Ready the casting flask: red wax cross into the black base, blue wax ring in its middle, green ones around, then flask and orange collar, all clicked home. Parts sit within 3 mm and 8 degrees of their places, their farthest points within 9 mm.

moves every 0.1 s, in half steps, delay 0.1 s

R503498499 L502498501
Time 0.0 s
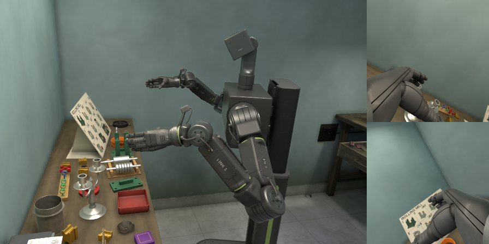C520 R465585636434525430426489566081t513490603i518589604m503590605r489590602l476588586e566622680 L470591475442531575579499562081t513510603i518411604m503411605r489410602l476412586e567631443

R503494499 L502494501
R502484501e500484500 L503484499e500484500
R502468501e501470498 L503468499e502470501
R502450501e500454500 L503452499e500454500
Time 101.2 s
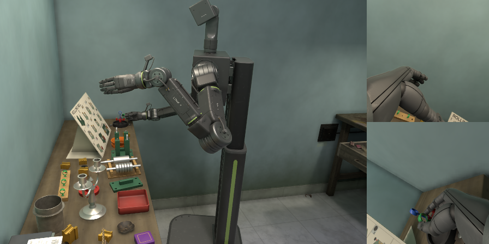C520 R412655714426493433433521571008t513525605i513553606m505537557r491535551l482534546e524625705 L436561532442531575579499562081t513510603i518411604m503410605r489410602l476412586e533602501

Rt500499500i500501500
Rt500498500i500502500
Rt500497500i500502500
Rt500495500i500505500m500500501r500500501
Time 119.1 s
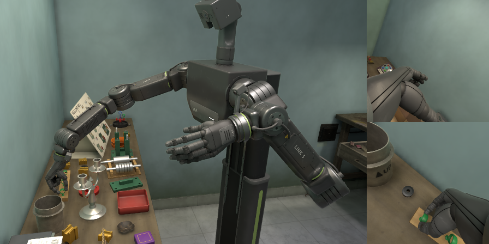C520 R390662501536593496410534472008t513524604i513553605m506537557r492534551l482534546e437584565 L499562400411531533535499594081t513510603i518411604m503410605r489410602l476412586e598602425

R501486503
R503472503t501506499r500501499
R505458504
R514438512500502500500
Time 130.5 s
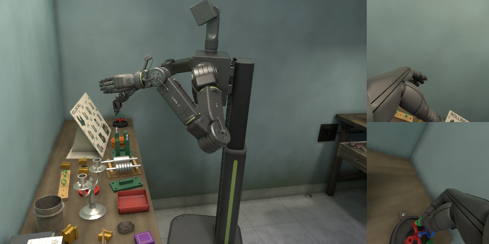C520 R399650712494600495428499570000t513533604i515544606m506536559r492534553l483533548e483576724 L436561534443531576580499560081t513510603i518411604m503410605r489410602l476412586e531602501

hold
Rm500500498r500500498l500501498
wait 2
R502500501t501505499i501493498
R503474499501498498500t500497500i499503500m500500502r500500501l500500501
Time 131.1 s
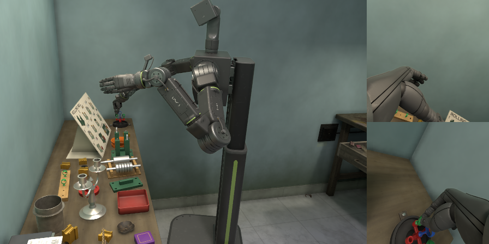C520 R399650712494600495428499570000t513533604i514543606m506536556r492534550l482534545e483576724 L436561534443531576580499560081t513510603i518411604m503410605r489410602l476412586e531602501

R501448492504496502500t500488500i498515501m500500505r500500502
R502428479506494507500t500484500i498520500m500500505r499501504l500499505
R505434463512486514500i499515499m500500504l500499504e502474510
R505452448518478519500r500500503e500482504
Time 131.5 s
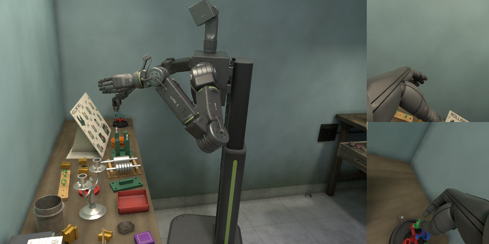C520 R399644711494600497427498568008t513524604i513554606m506536560r492534552l482533547e484573726 L435562534443531576580499560081t513510603i518411604m503410605r489410602l476412586e531602501

R503472441521474522500e498494499
R502482438522472525500e497504497
R503488436521472526500e496510494
R504488434519470527500
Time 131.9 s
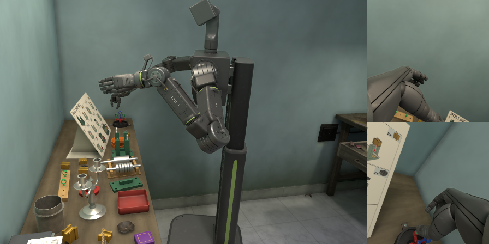C520 R399637701481598507419481556018t513518604i513561605m506536562r492534555l482533550e484571726 L435561534443531576580499560081t513510603i518411604m503410605r489410602l476412586e531602501

R504490434518470529500
R504492434516470528500
R503494436515472530500
R503494436513472531500e491520485
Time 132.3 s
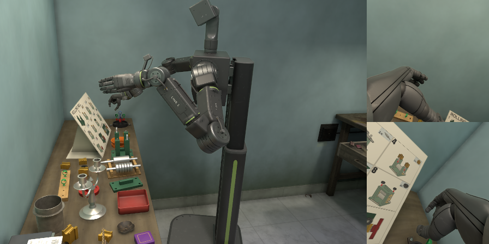C520 R398635690463592514416461537018t513518604i513561605m506536562r492534555l482533550e484574725 L435561534443531576580499560081t513510603i518411604m503410605r489410602l476412586e531602501

R505494437513472531500
R504494439511472531500
R505494448508478523500
R503496458505486515500
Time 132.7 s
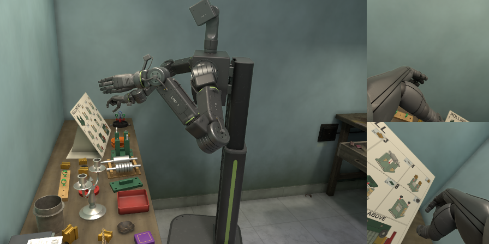C520 R398634678445582513420443519018t513518604i513561605m506536562r492534555l482533550e483578723 L435562534443531576580499560081t513510603i518411604m503410605r489410602l476412586e531602501

R502496475
hold
hold
hold
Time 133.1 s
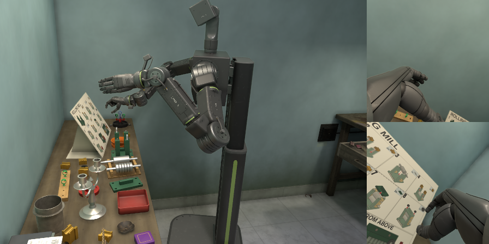C520 R398633673439578511423438513018t513518604i513561605m506536562r492534555l482533550e482580721 L435562534443531576580499560081t513510603i518411604m503410605r489410602l476412586e531602501

hold
B500504501
B499512503
B498521505
B498529506
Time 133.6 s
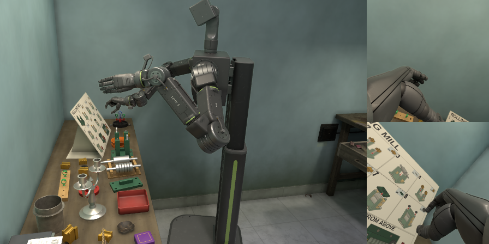C520 R398633671439578510423438513018t513518604i513561605m506536562r492534555l482533550e481580719 L435561533443531576580499560081t513510603i518411604m503410605r489410602l476412586e532602499

B497537508
B497544510
B496550512
B496554513
